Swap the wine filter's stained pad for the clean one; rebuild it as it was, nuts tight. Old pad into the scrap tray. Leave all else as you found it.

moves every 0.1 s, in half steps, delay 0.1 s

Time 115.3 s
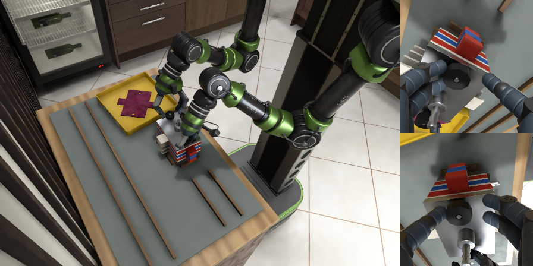C553 R490695424508599485588501548040t500469646i512527647m488527647e558685489 L506696392485598510448500414041t500528645i512471647m488469647e599683397

R512500419 L452500563i500501500
R550500435 L424500529
R565500475 L431500490
R546500522498496500500 L474498461t500496500
R517498546498492500500 L515496455t500499500
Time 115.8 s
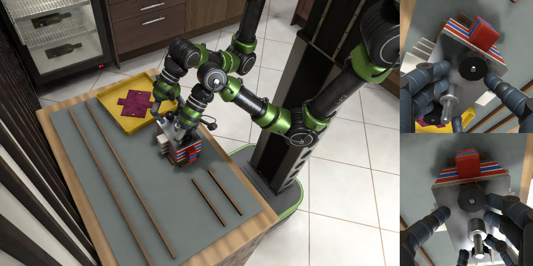C553 R491695416508599485588500548039t500472645i512529647m488527647e554685485 L502696398486599509448500415039t500529645i512473646m488473647e595682399

R488498535 L539496478i500501500
R472498515t500501500 L540500501i500507499
R476500501t500505499 L527500511i500509499
R484500498502500500500t500505499 Li500507499
Rt500502500 Li500501500
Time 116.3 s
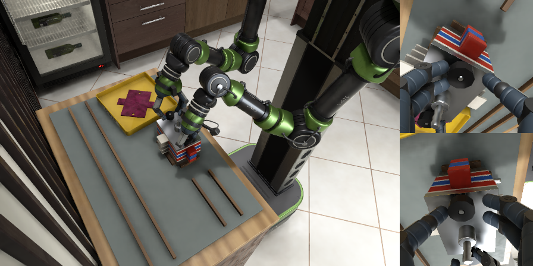C553 R490695421509598485586500551039t500471646i512527647m488527647e556685487 L505696394485598509448500414038t500528645i512472647m488473647e598683398

hold
Rt500499500
hold
Rt500504500i500496500m500496500 Lt500496500i500505500m500504500
Rt500505500i500495500m500495500 Lt500495500m500505500
R502498500i500495500m500495500 Lt500495500i500505500m500505500
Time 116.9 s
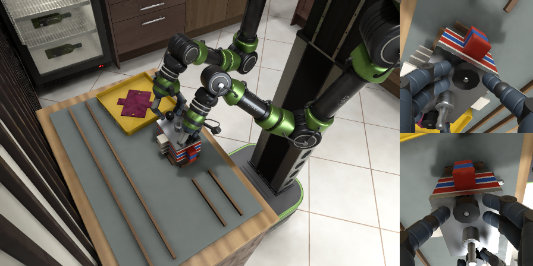C553 R489696421509599485586500551036t500473645i512526647m488526647e556685487 L506696395485598509448500415036t500527645i512474647m488474647e598683398

Rt500505500i500495500m500495500 Lt500495500i500505500m500505500
Rt500505500i500495500m500495500 Lt500495500i500505500m500505500
Rt500501500i500499500m500499500 Lt500494498i500505498m500504498
Rt500512495i500492497m500491497 Lt500484493i500513495m500511496
Rt500524489i500483493m500482493 Lt500476488i500520492m500518493
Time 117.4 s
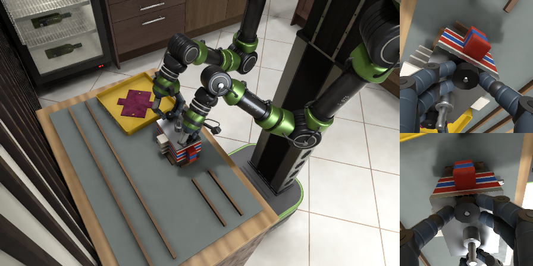C553 R489696420508599485586500551025t500478646i512520647m488521647e555685487 L506696395485598509448500415025t500522646i512480647m488480647e598683398

Rt500528485i500479491m500478490 Lt500480491i500516494m500514495
R504498500500508500500t500527487m500478491 L504496500500508500500t500481492i500517494
R504496500500516500500t500528486i500478491m500476490 L504496500500518500500m500514495
R506496501500532500500t500529485i500477490m500475489 L504496500500534502500
R506496503500550500500 L504496500500550502500t500478491i500520493m500517494
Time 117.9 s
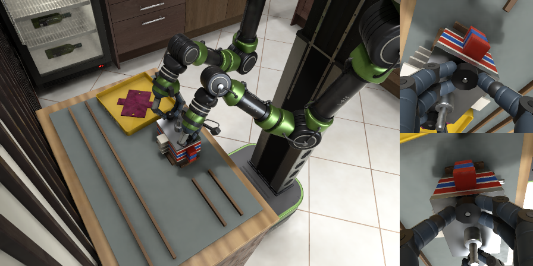C553 R489696420508599485588500548021t500480644i512518645m488520646e556685487 L506696395486599510446501416022t500520644i512480646m488482646e599683398

R506496501500568502500 L504496500500568502500t500475489i500522491m500519493
R506496501500582502500 L502496500500580500500t500473487i500524490m500521492
R506496501500586502500 L502496500500586502500
R506496501498584502500 L502496498500582502500i500523490m500519492
R506496501498568502500 L502496498500568502500t500474488i500522491
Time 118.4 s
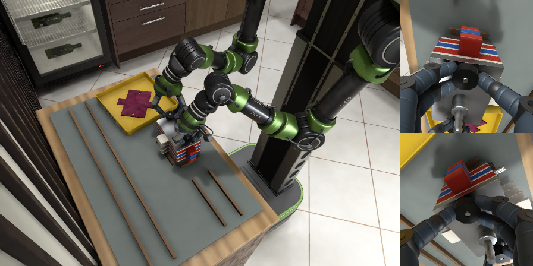C553 R489696421502599484600500509021t500480644i512518645m488519646e556685486 L505696395492599515416501446021t500520644i512481646m488482646e601683396

R504496500500550502500 L502496498500548502500
L502496500500530502500
R504496498500516500500
R504496498500506500500 Lt500475488
hold
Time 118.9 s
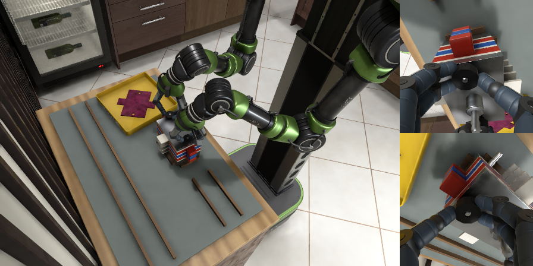C553 R489696421496599484597500476021t500481644i512518645m488519646e555685484 L505696395496598517403500475021t500520644i512481646m488482646e600683395

Lt500475489i500521491m500518493
hold
hold
hold
L504496498
L506494499
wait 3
R504496500500498502500t500516494i500488496m500487495 L504494498500498500500t500487495i500511496m500509497
R502496500500494502500t500499500i500499500m500499500 L504494498500494500500t500499500i500501500m500501500
R502496500500484500500t500499500i500501500m500501500 L504494498500484500500t500501500i500499500m500499500
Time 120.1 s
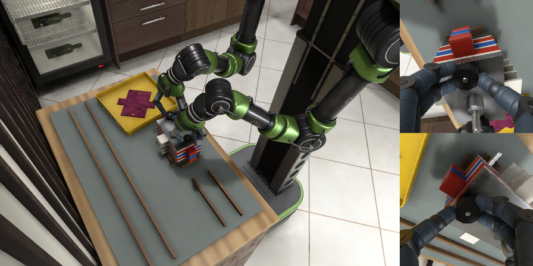C553 R489696421496599484597500476021t500480644i512518645m488520646e555685484 L506696395496598517403500476022t500520644i512481646m488482646e600683395

R502496500500472500500t500498500i500503500m500502500 L504496498500472500500t500502500i500497500m500497500
R500498500500448500500t500497500i500503500m500503500 L504498500500450500500t500503500i500496500m500496500
R500498500500428500500i500503500m500503500 L504498500500428500500t500504500i500494500m500494500
R500498500500410500500m500503500 L506498503500410500500t500505500m500494500
R500498500498406502500 L504498502500404502500t500503500m500496500
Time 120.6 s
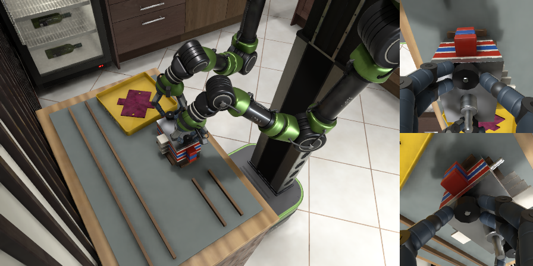C553 R490696420500599484600500498029t500476645i512522646m488523646e555685486 L506696395493598516411501455031t500525645i512476647m488477647e601683396

R498498500498416502500i500502500 L502498502498416502500
R498498500498434502500t500498500i500503500m500501500 L502498502498434502500
R500498500498458502500m500501500 L502498502498458500500
Rt500498501i500502501 L502500500500478500500
Rt500498501
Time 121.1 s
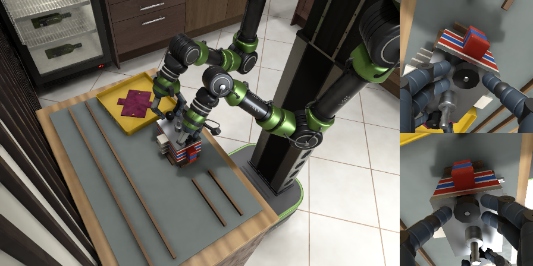C553 R489696420508599485588500548034t500474645i512525646m488525646e556685487 L506695395485598510445500416037t500528645i512473647m488473647e599683398

R504498500500498500500m500501500
Ri500501500 L502498500
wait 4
L502500500
hold
hold
Rt500505500i500495500m500496500 Lt500492500i500505500m500505500
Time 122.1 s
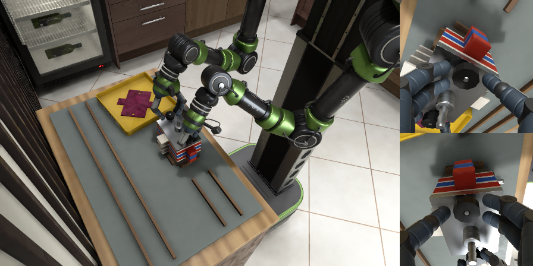C553 R489695420508599485586500551037t500472646i512527647m488527646e556685487 L506696395485598509448500414037t500528645i512473647m488473647e598683398

Lt500491500
Rt500505500i500495500m500496500 Lt500496500i500505500m500505500
Rt500505500i500495500m500496500 Lt500501500i500505500m500505500
Rt500501500i500495500m500496500 Li500505500m500505500
Rm500496500 Lt500487496i500509497m500508497
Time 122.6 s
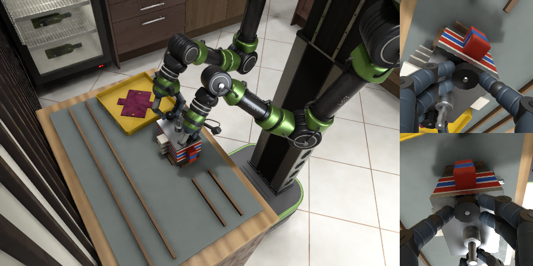C553 R489695420508599485586500551027t500477646i512521647m488522646e556685487 L506696395485598509448500414027t500523645i512479647m488479647e599683398

Rt500507498i500496499m500496499 Lt500476491i500516494m500515494
Rt500520492i500487495m500488496 Lt500475490i500517493m500515494
Rt500530485i500479491m500480492 Lt500477490m500515494
Rt500529485i500479491m500479491 Li500517493m500516494
R504498500500504500500t500527487 L502498502500504500500t500479491i500516494m500515494
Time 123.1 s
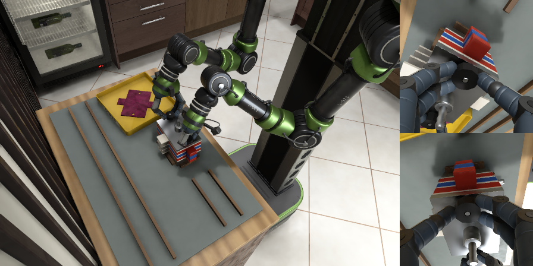C553 R489696420509599485586500551022t500480644i512519646m488520646e556685487 L506696395485598509448500414022t500520645i512481646m488482646e599683398

R504498502500510500500t500527487i500479491m500478491 L502498502500512500500t500480491
R504498502500524500500t500528487i500478491 L502498502500524500500
R504498502500540500500 L502498502500540500500t500478490i500518493m500516494
R504498502500560500500 L502498500500558500500t500475489i500520492m500518493
R506498501500576502500 L502498500500576502500t500475488m500518492
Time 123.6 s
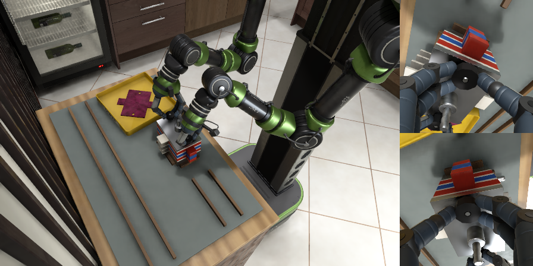C553 R489696420507599484592500539021t500480644i512518646m488520646e556685487 L506696395487599511437501422021t500520644i512481646m488482646e599683398

R506498501500586502500 L502498500500586502500
R506498501500586502500 L502498500500588502500
R504496500500576502500 L502498500500576502500
R504496500500558502500 L502496500500558502500
R504496500500538502500 L502496500500538502500t500474487i500521491m500519492
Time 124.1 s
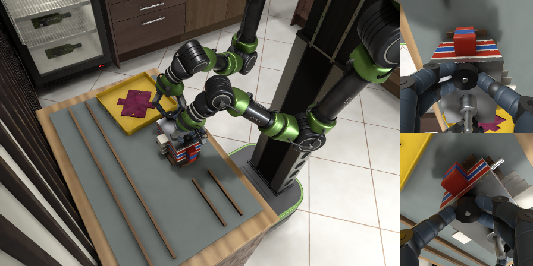C553 R489696421498599483599500488021t500480644i512518646m488520646e556685486 L505696395494599516407501464021t500520644i512481646m488482646e601683396

L502496500500522502500
R502498500500510500500
hold
hold
hold
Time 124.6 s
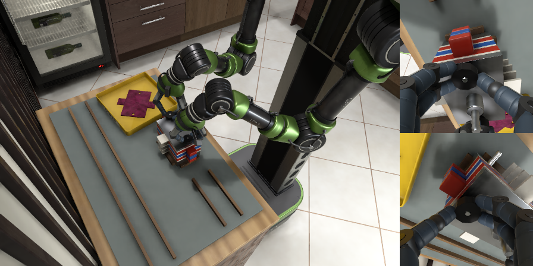C553 R489696421496599483597500475021t500480644i512518646m488520646e555685484 L505696395496599517403500476021t500519644i512481646m488482646e600683395

R502496500500498500500t500521491i500484494m500483494
R502498500500494500500t500507497i500494498m500494498
R502498500500484502500t500499500i500501500m500501500
R502498500500470502500t500498500i500502500m500502500
R502498500500448502500t500497500i500503500m500503500
R502498500500428500500t500497500i500503500m500504500
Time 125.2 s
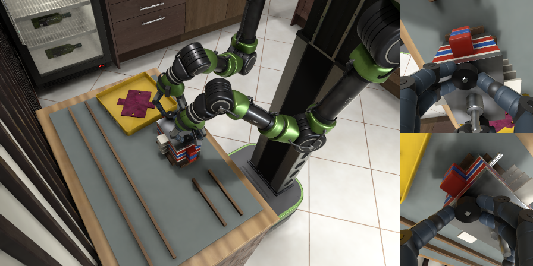C553 R489696421497599483598500482026t500478645i512521646m488522646e555685485 L505696395496598517403500476021t500519644i512481646m488482646e600683395

R502498500500410500500t500495500i500505500m500504500
R500498500500406500500
R500498500498416502500t500497501
R500498500498434502500
R502498500498458502500
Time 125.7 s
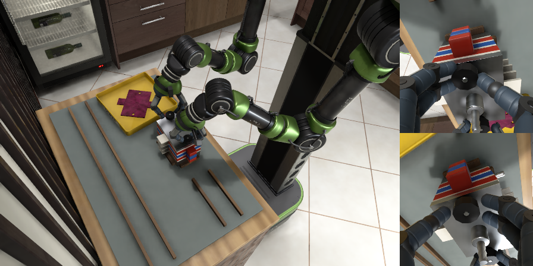C553 R489696420506599485594499535036t500472645i512526646m488526646e556685487 L505696395496598517403500476021t500519644i512481646m488482646e600683395

R502498500
hold
hold
hold
hold
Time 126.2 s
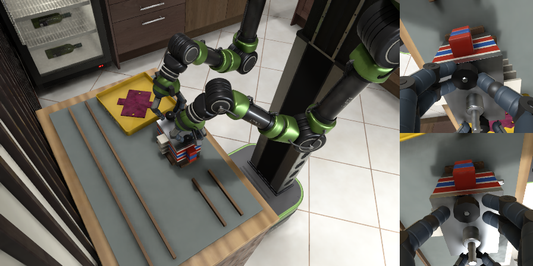C553 R489696420508599485586500551037t500472646i512526646m488526646e556685487 L505696395496598517403500476021t500519644i512481646m488482646e600683395

Rt500505500i500496500m500496500
hold
Rt500505500i500496500m500496500
Rt500505500i500496500m500496500
Rt500501500i500496500m500496500
Ri500496500m500496500
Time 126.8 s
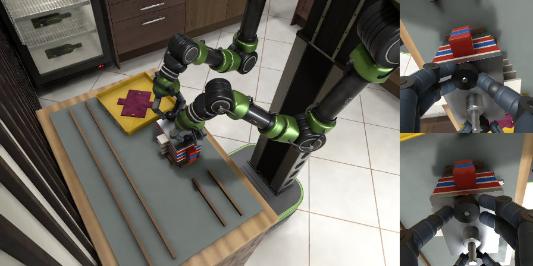C553 R489696420508599485586500551027t500477646i512521646m488522646e556685487 L505696395496598517403500476021t500519644i512481646m488482646e600683395

Rt500507498i500497499m500496499
Rt500521492i500488496m500488496
Rt500531485i500479491m500479491
Rt500531484i500478491m500478491
R504498500500504500500t500530485 Lt500474488i500522490m500520492
R506496501500512500500t500529486m500477491 Li500523490
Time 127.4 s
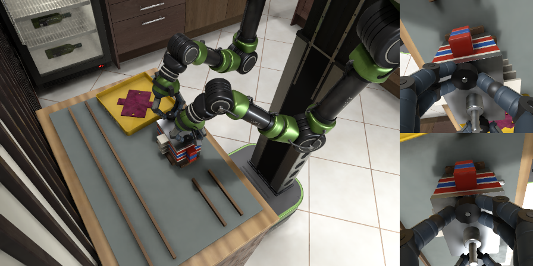C553 R489696420508599485586500551022t500480645i512519646m488520646e556685487 L505696395496598517403500476021t500519644i512480646m488482646e600683395

R506496501500522500500
R506496501500534500500
R506498501500544500500
R506496501500550500500
R506496501500552502500
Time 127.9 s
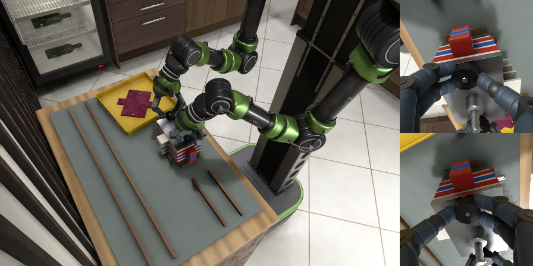C553 R489696421506599484594500535022t500480645i512518646m488520646e556685487 L505696395496598517403500476021t500519644i512480646m488482646e600683395

R506496501500554502500
R506496499500554502500
R506496499500554500500
R506498499500552500500
R506498499500548500500t500528487i500480492
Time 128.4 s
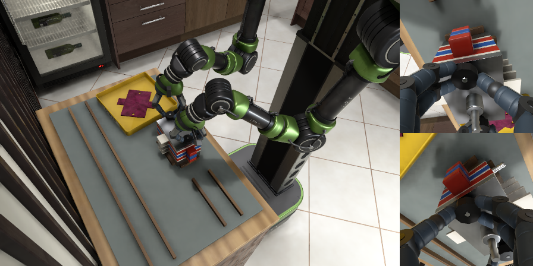C553 R489696421500599483600500501022t500480645i512518646m488520646e556685486 L505696395496599517403500476021t500519644i512480646m488482646e600683395

R504496498500542500500
R504496498500534500500
R504496498500524502500
hold
hold
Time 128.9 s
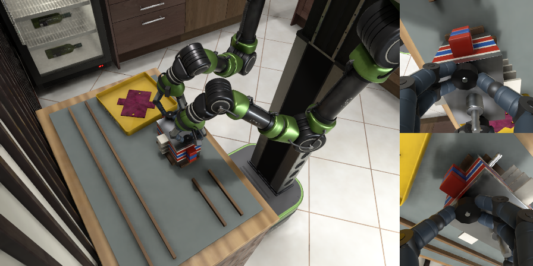C553 R490696421496599484597500477022t500480645i512518646m488520646e555685484 L505696395496598517403500476021t500519644i512480646m488482646e600683395

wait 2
Rt500521491i500485494m500483493 L504496500t500480491i500517493m500515494
Rt500507498i500495499m500494499 Lt500493497i500506498m500505498
R502494498t500499500i500501500m500501500 L504494500t500501500i500499500m500499500
R502492498t500498500i500502500m500502500 L504492500t500502500i500498500m500498500
R502482498t500498500i500503500m500503500 L504482500t500502500i500497500m500497500
R502468500t500497500i500504500m500504500 L504468498t500503500i500496500m500496500
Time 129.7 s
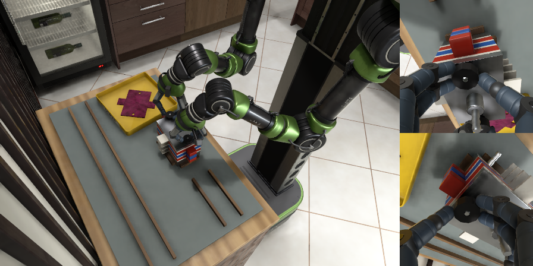C553 R490695421495599484597501476026t500477645i512520646m488521646e555685484 L506696395496598517403500476026t500522644i512479646m488480646e600683395

R499444510t500488500i500513500m500512500 L509444493t500513500i500488500m500487500
R491424521t500480500i500521500m500519500 L516424482500496498500t500521501i500481501m500479501
R476416550t500483500m500517500 L535416460500490498500i500483500
R463418574i500512500 L556418436500484498500
R455428593 L567430423500482500500
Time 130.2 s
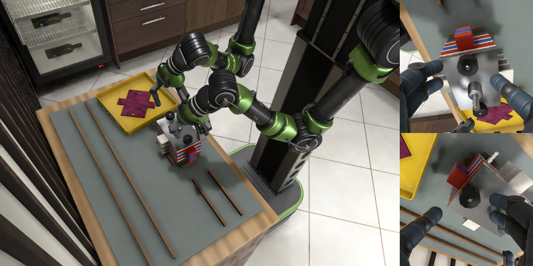C553 R488685423495599484597501476061t500460645i512538646m488538647e551684480 L507685392495598517403500474061t500540645i512462647m488462647e596682394

R457438594 L570440422500482500500
R465452578500500500500 L558454436500486500500
R475468557 L544468453500490500500
R484482534 L525480473
L514490487
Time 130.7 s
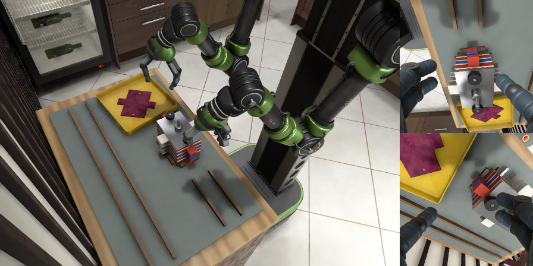C553 R481674439496598483597500475069t500456645i512543646m488542646e545683479 L519674379493598517407500464069t500544645i512457646m488458647e596682391

hold
R502496502
hold
hold
hold
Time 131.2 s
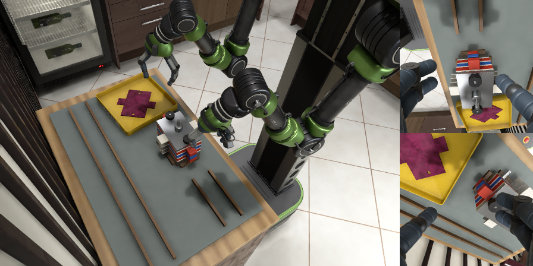C553 R479673441496599483597500475069t500456645i512543646m488542646e544683479 L520673377493598517407500463069t500544645i512457646m488458647e596682390

hold
hold
hold
hold
hold
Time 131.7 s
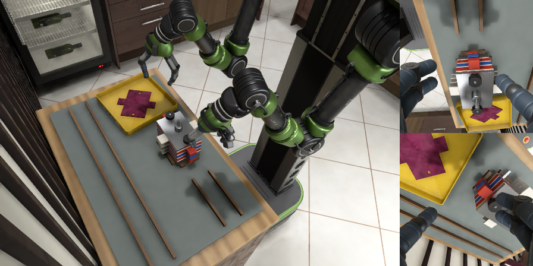C553 R479673441496599483597500475069t500456645i512543646m488542646e544683479 L520673377493598517407500463069t500544645i512457646m488458647e596682390

hold
hold
hold
hold
hold
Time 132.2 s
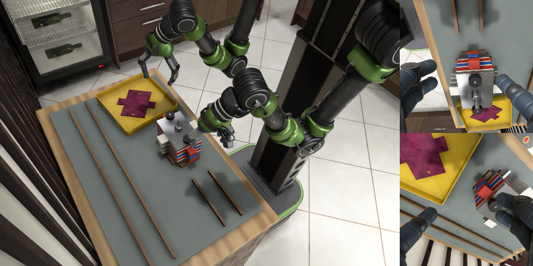C553 R479673441496599483597500475069t500456645i512543646m488542646e544683479 L520673377493598517407500463069t500544645i512457646m488458647e596682390

done
